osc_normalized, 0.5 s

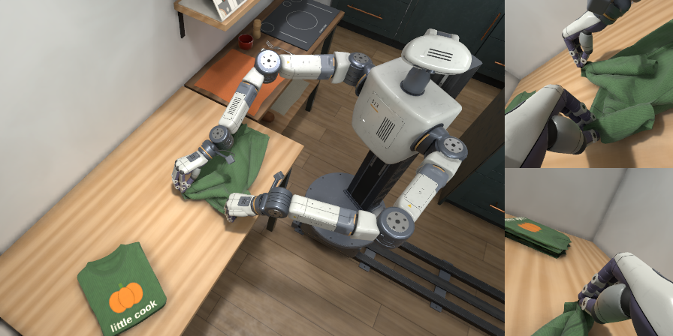R 824 -162 862, 48 26 -84, 87 -4 49, 0, tips 14 41 124, 20 47 125, 3 50 126, -13 47 121, -28 49 109. L 700 0 861, 6 -13 -99, -68 72 -14, 0, tips 15 -39 125, 22 -53 126, 4 -52 126, -13 -47 122, -28 -49 109. Base. Camera 981 457 1917, -33 -46 -83, -87 50 7

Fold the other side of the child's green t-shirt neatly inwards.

[0.052, 0.066, -0.060, -0.093, 0.176, 0.044, 1.00, 0.000, 0.000, 0.000, 0.000, 0.000, 0.000, 0.000, 0.000, 0.000, 0.000, 0.000, 0.000, 0.000, 0.000, 0.000, -0.031, 0.100, -0.038, -0.032, -0.021, 0.001, 1.00, 0.000, 0.000, 0.000, 0.000, 0.000, 0.000, 0.000, 0.000, 0.000, 0.000, 0.000, 0.000, 0.000, 0.000, 0.000, 0.000, 0.000, 0.000]
